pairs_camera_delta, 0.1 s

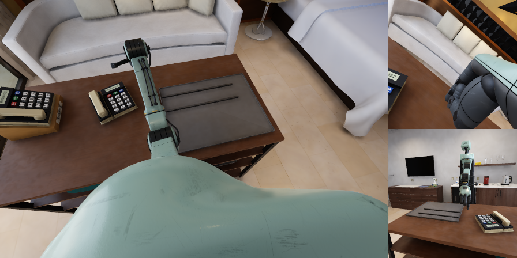R -280 -303 839, -6 35 93, -34 -89 31, 0, tips 27 53 96, 23 57 149, 8 52 89, -14 49 80. Base. Head -20 60. Camera 1527, 0 -49 -87

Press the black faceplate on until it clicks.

position x=+8 y=-4 z=+2 rotation rx=+0.5 ry=+0.7 rz=+0.2 thumb thumb_x=+0 thumb_y=+0 thumb_z=+0 index index_x=+0 index_y=+1 index_z=+1 middle middle_x=+0 middle_y=-1 middle_z=+1 ring ring_x=+0 ring_y=+0 ring_z=+0 | base forward=+0 left=+0 turn_left=+0.0
